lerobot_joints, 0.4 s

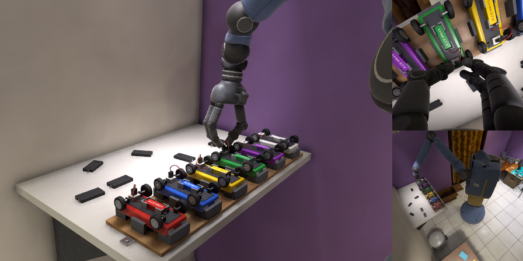R joints 22 135 -71 114 -33 28 72, 238 -840 897, 9 10 -99, 93 34 12, 13, tips 0 -19 175, 15 19 178, -15 16 177. Torso joints 588. Base. Camera 356 109 1231, -4 -95 -31, -100 3 3
{"j1.pos": 22.2, "j2.pos": 134.7, "j3.pos": -70.5, "j4.pos": 114.5, "j5.pos": -32.9, "j6.pos": 28.4, "j7.pos": 71.9, "grip.pos": 9, "thumb_x.pos": 0.0, "thumb_y.pos": -18.6, "thumb_z.pos": 175.3, "index_x.pos": 15.2, "index_y.pos": 19.0, "index_z.pos": 178.5, "middle_x.pos": -15.2, "middle_y.pos": 15.9, "middle_z.pos": 176.9, "t1.pos": 587.9, "forward.pos": 0.0, "left.pos": 0.0, "turn_left.pos": 0.0}

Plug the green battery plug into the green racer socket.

{"j1.pos": 22.6, "j2.pos": 135.0, "j3.pos": -70.4, "j4.pos": 114.2, "j5.pos": -33.4, "j6.pos": 29.4, "j7.pos": 73.5, "grip.pos": 10, "thumb_x.pos": 0.0, "thumb_y.pos": -19.3, "thumb_z.pos": 175.5, "index_x.pos": 15.2, "index_y.pos": 18.3, "index_z.pos": 178.3, "middle_x.pos": -15.2, "middle_y.pos": 18.3, "middle_z.pos": 178.3, "t1.pos": 587.9, "forward.pos": 0.0, "left.pos": 0.0, "turn_left.pos": 0.0}
